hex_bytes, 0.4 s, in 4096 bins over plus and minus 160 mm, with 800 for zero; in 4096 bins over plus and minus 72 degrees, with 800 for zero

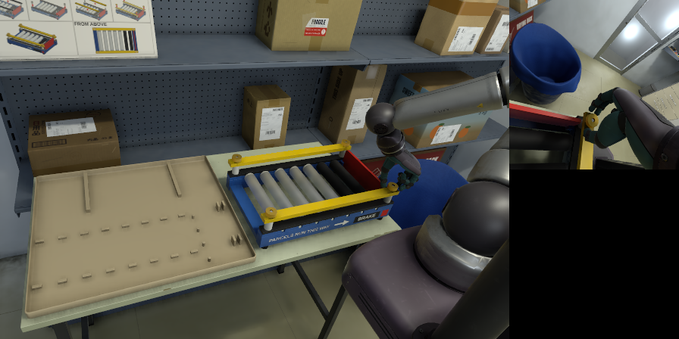R 462 582 785, -1 100 0, 100 1 9, 34, tips 15 22 124, 24 71 126, 7 72 126, -10 40 66, -21 39 59. Base. Camera 710, 8 59 80, 99 -13 0

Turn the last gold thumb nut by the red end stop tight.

7EE7F97F57F97F336DC2580083E8008007A18008007B4800800800800800800800800800800
